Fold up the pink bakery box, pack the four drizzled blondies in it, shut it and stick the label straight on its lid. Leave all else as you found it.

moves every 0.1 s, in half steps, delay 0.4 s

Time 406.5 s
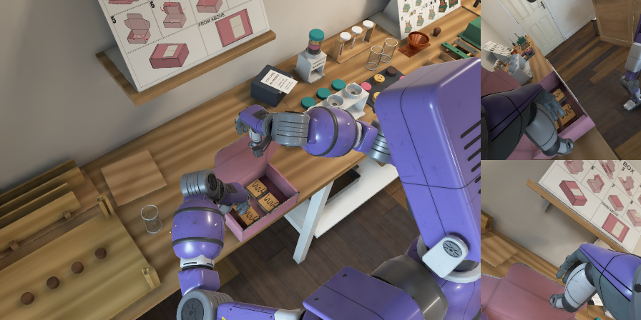C554 R508716417488598518447478582028t515526624i521569625m504568625r488568622e593705406 L499761383491599494418490444041t515481624i521425625m504425625r487425622e488717303

R498524506498500499500t500504500i500495500m500495500r500495500 L503530500t500497500i500504500m500504500r500505500
R499514504t500504500i500495500m500495500r500495500 L502518501t500497500i500504500m500504500r500505500
Rt500504500i500495500m500494500r500494500 Lt500496500i500504500m500504500r500505500
Rt500504500i500495500m500494500r500494500 Li500504500m500504500r500505500
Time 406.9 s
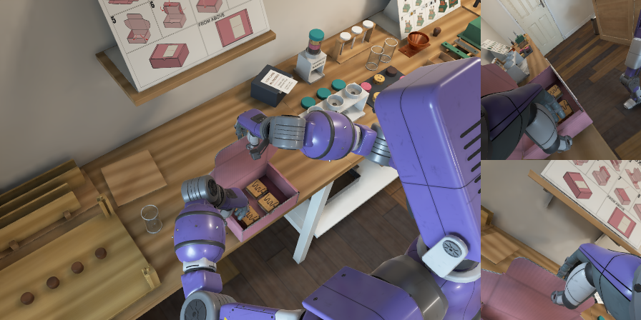C554 R507721418489598517447480582017t515531624i521563625m504561626r488563622e594707406 L499768384491599494418490444032t515477624i521430625m504430625r488432622e489719303

Rt499505500i500495500r500494500 Lt500496500i500504500m500504500r500506500
Rt500501499i500498499m500499499r500498499 Lt500496500i500504500m500504500r500506500
Rt501516494i499492496m500496497r500496498 Lt500496500i500504500m500504500r500506500
Rt504531485i499485492m500492495r501494497 Lt500496500i500504500m500504500r500503500
